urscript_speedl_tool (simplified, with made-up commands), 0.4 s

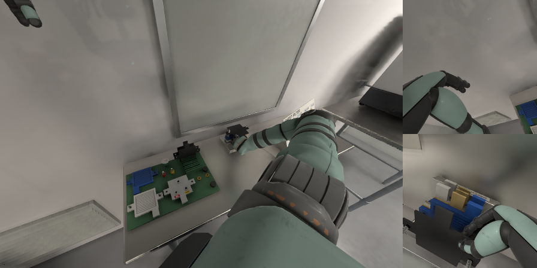R 215 568 618, 5 1 100, -4 100 -1, 0, tips 14 33 104, 19 44 105, 4 45 105. L -258 3 268, 0 100 0, 72 0 -70, 81, tips 13 10 103, 18 -89 104, 3 -90 105. Base. Head -46 41. Camera 691, 0 66 75, 100 0 0

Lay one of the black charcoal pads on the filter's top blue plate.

right: speedl(in_tool([-0.001, -0.011, -0.001, 0.00, -0.02, -0.02]), a=5)
right: rq_move(253)
right: set_thumb([0.000, 0.000, 0.000])
right: set_index([0.000, 0.000, 0.000])
right: set_middle([0.000, 0.000, 0.000])
left: speedl(in_tool([0.000, 0.000, 0.000, 0.00, 0.00, 0.00]), a=5)
left: rq_move(0)
left: set_thumb([0.000, 0.000, 0.000])
left: set_index([0.000, 0.000, 0.000])
left: set_middle([0.000, 0.000, 0.000])
set_base([0.000, 0.000, 0.000])
set_head([0.00, 0.00])
